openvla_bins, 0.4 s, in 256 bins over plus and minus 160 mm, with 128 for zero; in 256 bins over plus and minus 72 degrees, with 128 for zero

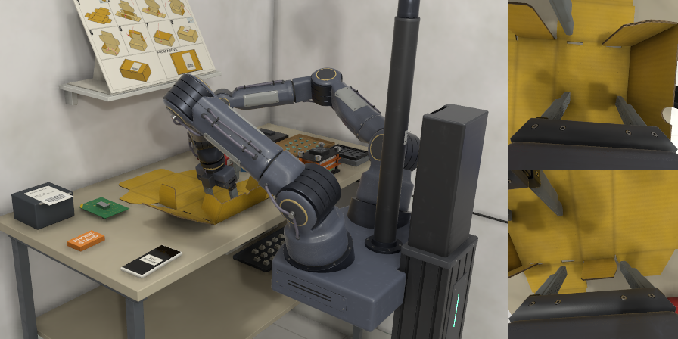R -100 7 1959, -3 94 35, -78 -24 58, 102. L -91 90 1829, 17 81 56, 78 24 -58, 86. Base. Camera 1604, 2 -94 -35

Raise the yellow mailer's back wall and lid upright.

138 131 119 128 128 128 245 128 128 128 128 128 128 200 128 128 128
